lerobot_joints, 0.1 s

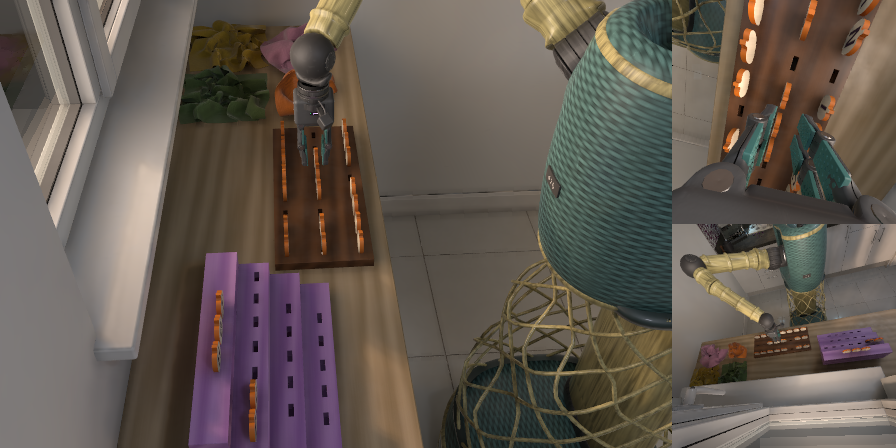R joints 136 51 30 124 -77 -58 146, 598 -297 118, 0 1 -100, 100 -2 0, 30. Torso joints 664. Camera 669 877 1026, -7 -72 -69, -100 9 1
{"j1.pos": 135.7, "j2.pos": 51.1, "j3.pos": 30.0, "j4.pos": 124.1, "j5.pos": -76.8, "j6.pos": -58.4, "j7.pos": 145.8, "grip.pos": 27, "t1.pos": 663.6}

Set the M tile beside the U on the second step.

{"j1.pos": 135.6, "j2.pos": 53.2, "j3.pos": 27.9, "j4.pos": 124.0, "j5.pos": -79.0, "j6.pos": -58.4, "j7.pos": 144.5, "grip.pos": 27, "t1.pos": 664.9}
